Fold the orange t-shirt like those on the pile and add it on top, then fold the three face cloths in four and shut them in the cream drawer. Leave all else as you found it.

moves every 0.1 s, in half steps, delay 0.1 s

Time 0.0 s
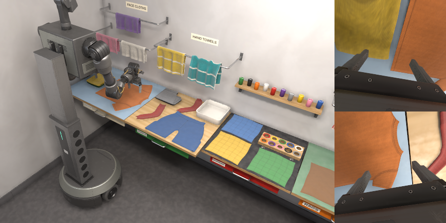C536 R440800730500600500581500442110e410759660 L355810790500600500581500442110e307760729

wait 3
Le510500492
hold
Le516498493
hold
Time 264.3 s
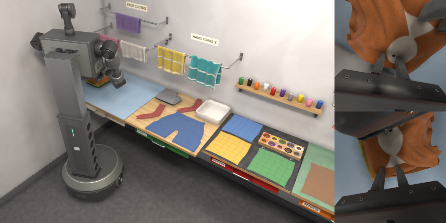C536 R350816796491590542555469577028e408771718 L333815817495595530458526413027e285769747

hold
R500498500 L500500500
R502486498 L500488502502500498500
R505472497502500498500 L498474502
R505464497503500497500 L496466501502500498500
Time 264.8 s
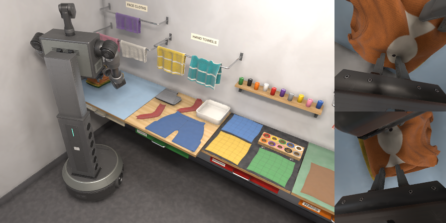C536 R351814796491590542555469577028e408771717 L333814817496595531458527413028e285770747

R505462497503500497500 L498464502502500498500
R505462497501502496500 L498464502504500499500
R508462494501502496500 L495462503504500499500
R519454482502502492500 L484454498507500497500
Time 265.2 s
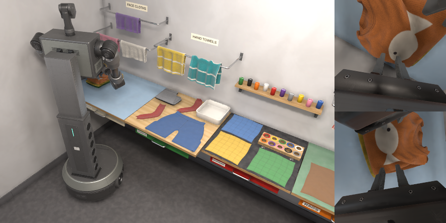C536 R352806795493590544555467577028e407772716 L332806817497594533459529414028e288770745

R529450470501504488500 L475448494509500496500
R524464475500504490500 L479462491509500496500
R511484488499502494500 L491484496
hold
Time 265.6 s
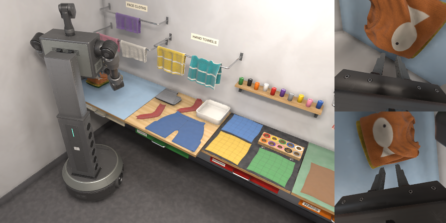C536 R356798790499589545554463575028e405773713 L329798816499592538459535415028e289772740

hold
R500502502
hold
hold
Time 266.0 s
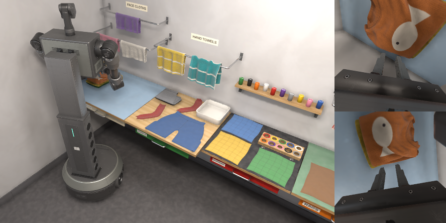C536 R356798791500590544554463575028e405773714 L328798817499592538459534415028e289772740

L502500498
hold
hold
hold
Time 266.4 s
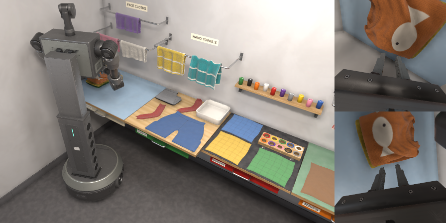C536 R356798791500590544554463575028e405773714 L329798817499592538459534415028e289772740

hold
L510512519496500501508
L522524540494500501500
L527530551491500502500
L526530547493502503500
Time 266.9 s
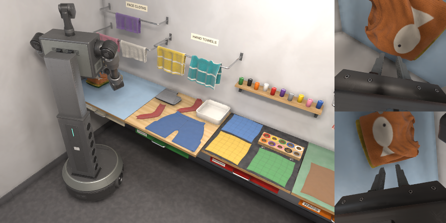C536 R356798790500590544554462575028e405773714 L331801820499593536459532415036e289770745

L518528529496502501500
L508526510496500499500
L502526498
L500526500498500500500
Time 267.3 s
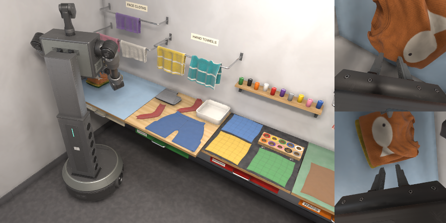C536 R356798791500590544554463575028e405773714 L334807827498595532459528413036e289766753

L500528500498502500500
L502526500496502499500
L504526499
L502524500498500500500
